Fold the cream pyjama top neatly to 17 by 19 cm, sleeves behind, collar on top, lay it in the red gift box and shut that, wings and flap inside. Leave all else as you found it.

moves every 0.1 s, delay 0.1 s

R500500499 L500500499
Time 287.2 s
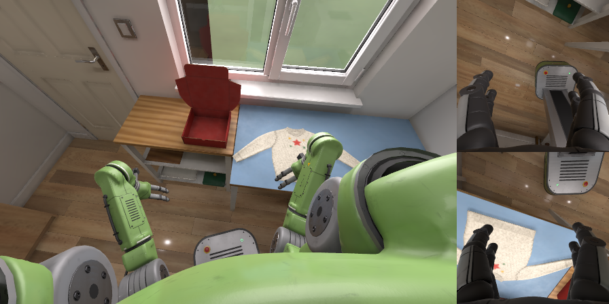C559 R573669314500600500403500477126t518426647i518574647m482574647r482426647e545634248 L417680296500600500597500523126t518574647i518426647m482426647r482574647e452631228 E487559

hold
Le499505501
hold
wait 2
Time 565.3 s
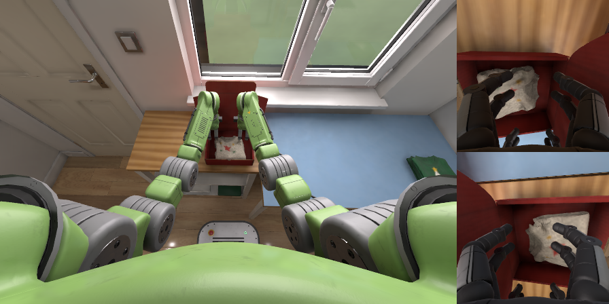C563 R521686377500599515496515401066t518459646i518541647m482540647r482459647e539621292 L482685377501599516501484599066t518541647i518459646m482459646r482541647e464623291 E500562

R498499498500508501500 L490486498502499498500
R497499498500510502500 L489486498502499497500
R497499498501511502500 L488483499502500496500
R497499499501512502500 L487480498502500496500
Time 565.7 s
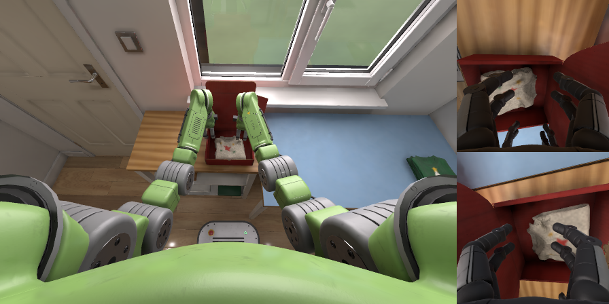C563 R520686377500599516482516403066t518459646i518541647m482540647r482459647e539621292 L478679376505598519500481598066t518541647i518459646m482459646r482541647e461624289 E500562

R496499499501514503500 L487478497503500496500
R496499498501516503500 L487476498503499495500
R495499498501516503500 L490474499503499495500
R495499499501516503500 L492473499503500496500
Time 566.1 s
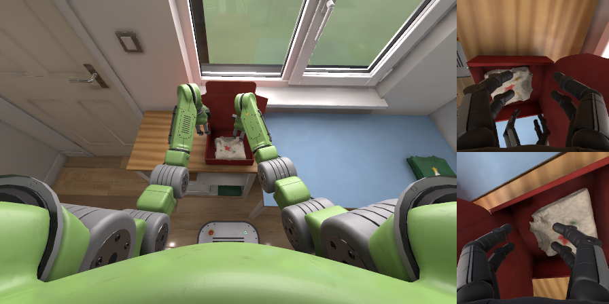C563 R519686377500598517461516409066t518459646i518541647m482540647r482459647e539622291 L473670376512597523497477597066t518541647i518459646m482459646r482541647e458624286 E500562

R495499499501517503500 L493473499502500497500
R495499499501517503500 L495473499502499498500
R494499499501516503500 L496472500502499498500
R493499499501516503500 L496471500502500498500
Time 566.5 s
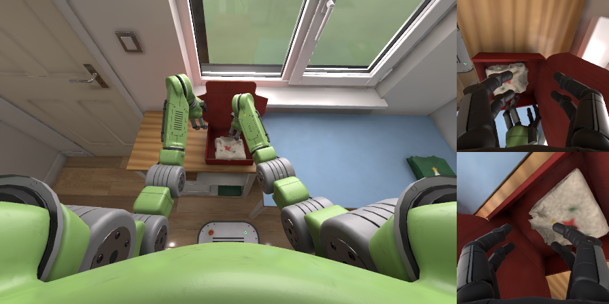C563 R516686377500598519439515422066t518459646i518541647m482540647r482459647e538623290 L470658376516595527496473596066t518541647i518459646m482459646r482541647e456623286 E500562

R493499499501516503500 L496471500502500499500
R493499500500516503500e498501502 L496472501502500499500e498486505
R493499501500516503500e496497505 L497471501502500498500e499491503
R492500501501517504500 L497471501502499498500
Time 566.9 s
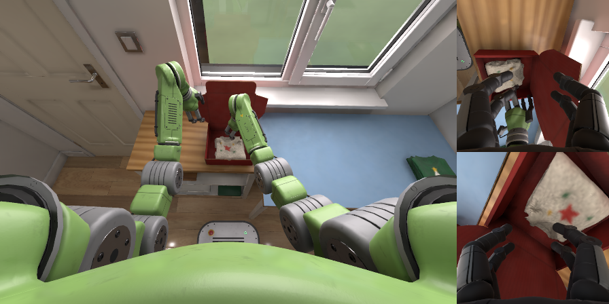C563 R513686377500598519421512440066t518459646i518541647m482540647r482459647e536624291 L468645377518594530495470595066t518541647i518459646m482459646r482541647e455618287 E500562

R491500501501517504500e498500501 L497470502502499498500e497485507
R491500501500516503500e495497505 L498470502502500498500e498489504
R491499501500516503500e495495506 L498470501502500498500
R491500501501516503500 L498470502501500498500
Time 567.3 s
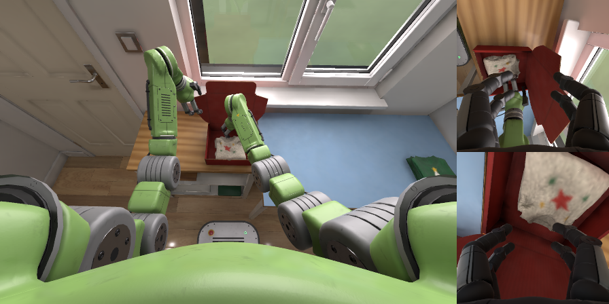C563 R509686378501598520408508462066t518459646i518541647m482540647r482459647e534623292 L467633378521592533493467594066t518541647i518459646m482459646r482541647e453614289 E500562

R492501501501514503500 L498472502501500498500
R493500502500513503500 L499475502502499499500
R493499501500511503500 L500478502502499499500
R494499501501510503500 L501480502
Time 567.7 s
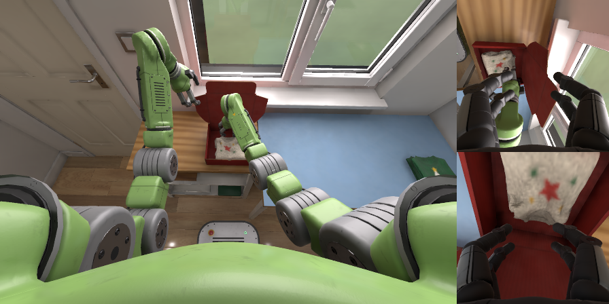C563 R505687379501598520402504482066t518459646i518541647m482540647r482459647e533622293 L466622380522591536491465593066t518541647i518459646m482459646r482541647e453608293 E500562

R495500501501508502500 L500483501501500499500
R496500500500507501500 L501485500
R497499500500506501500 L501489500501500499500
R497499500500504501500 L500492500
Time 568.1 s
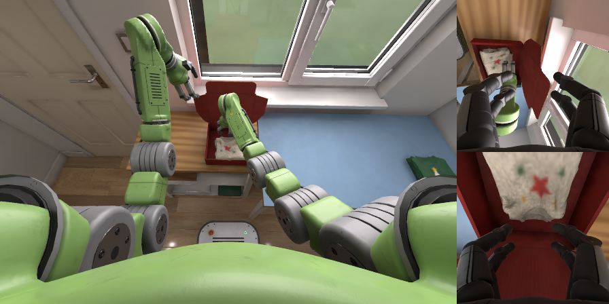C563 R503687380501598521400502495066t518459646i518541647m482540647r482459647e531621294 L466615381524590537491464593066t518541647i518459646m482459646r482541647e452604295 E500562

R499500499500502501500 L500495499
hold
R501499499
hold
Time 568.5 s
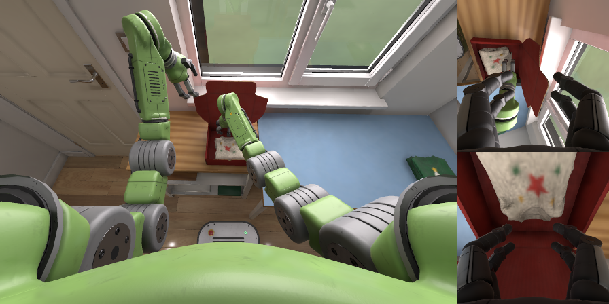C563 R502687380500598521400501497066t518459646i518541647m482540647r482459647e531621295 L466613381524590537491464593066t518541647i518459646m482459646r482541647e452603295 E500562

hold
hold
hold
L501499498
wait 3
Rt500484500i500515500
Rt500489501i500513500
Rt500485499i500518498
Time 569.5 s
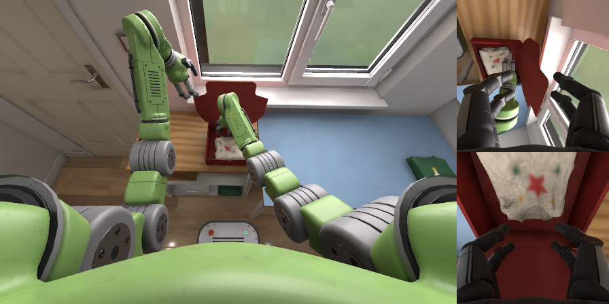C563 R502687380500598521400501497073t518455647i518544647m482540647r482459647e531621295 L466613381524590537491464593066t518541647i518459646m482459646r482541647e452603295 E500562

Rt500487499i500516498
Rt500488499i500513498
Rt500491500i500509499
Rt500492499i500508499
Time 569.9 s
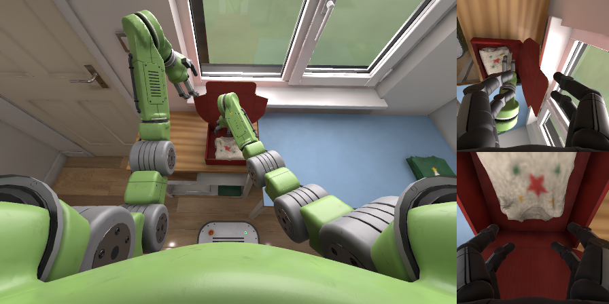C563 R502687380500598521400501497115t518435646i518566645m482540647r482459647e531621295 L466613381524590537491464593066t518541647i518459646m482459646r482541647e452603295 E500562

Rt500491499i500507499
Rt500491498i500507499
Rt500491498i500507499
Rt500491497i500506499
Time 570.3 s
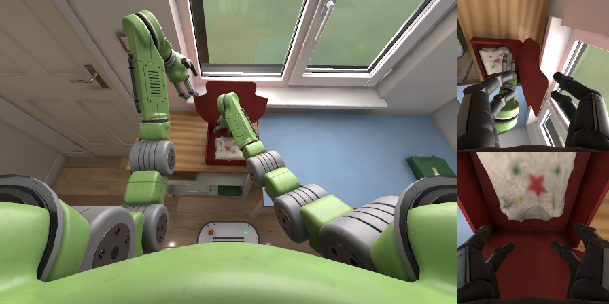C563 R502687380500598521400501497126t518423645i518575644m482540647r482459647e531621295 L466613381524590537491464593066t518541647i518459646m482459646r482541647e452603295 E500562

Rt500491496i500507498
Rt500492496i500506498m500501500
Rt500493496i500507497m500510501r500491501
Rt500491493i500511493m500531498r500470498
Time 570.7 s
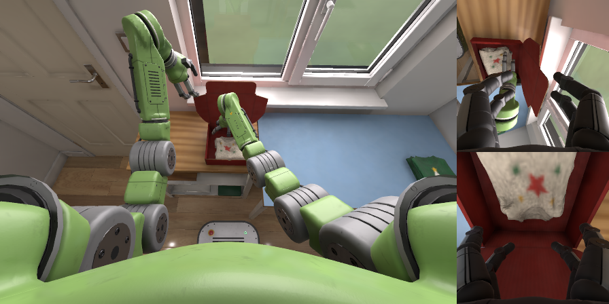C563 R502687380500598521400501497126t518412640i518584642m482541647r482458647e531621295 L466613381524590537491464593066t518541647i518459646m482459646r482541647e452603295 E500562

Rt500490490i500515490m500547490r500453490
Rt500491490i500515489m500548482r500453482
Rt500494493m500533483r500467483
hold
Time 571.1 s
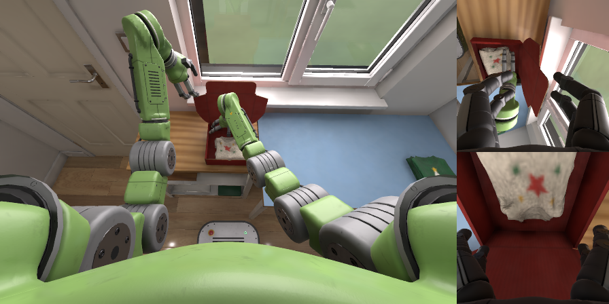C563 R502687380500598521400501497126t518400629i518600631m482592636r482408636e531621295 L466613381524590537491464593066t518541647i518459646m482459646r482541647e452603295 E500562

Rt500499499
hold
Rm500494505r500506505
Rm500486511r500515511
Rm500484511r500516511
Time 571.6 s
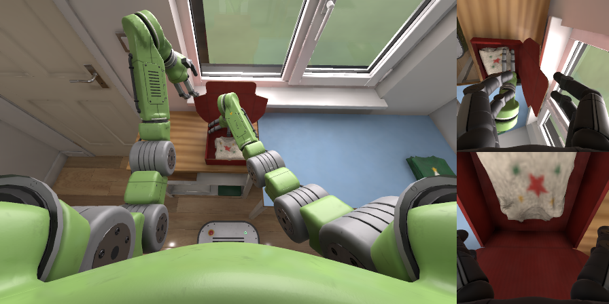C563 R502687380500598521400501497126t518399627i518602629m482601630r482399630e531621295 L466613381524590537491464593066t518541647i518459646m482459646r482541647e452603295 E500562

Rm500483510r500517510
Rm500483509r500517509
Rm500482508r500518508
Rm500483506r500517506
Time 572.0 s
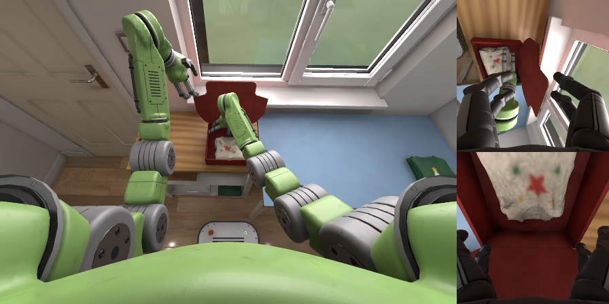C563 R502687380500598521400501497126t518399627i518602629m482581643r482419643e531621295 L466613381524590537491464593066t518541647i518459646m482459646r482541647e452603295 E500562

Rr500513504
Rm500491502r500510502
Rm500492501r500508501
Rm500493501r500506501
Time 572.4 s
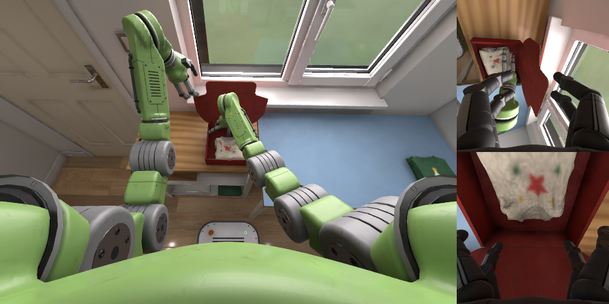C563 R502687380500598521400501497126t518399627i518602629m482564649r482437649e531621295 L466613381524590537491464593066t518541647i518459646m482459646r482541647e452603295 E500562

Rm500494500r500506500
Rm500494500r500505500
Ri500495504m500495499r500505499
Rm500495499r500505499
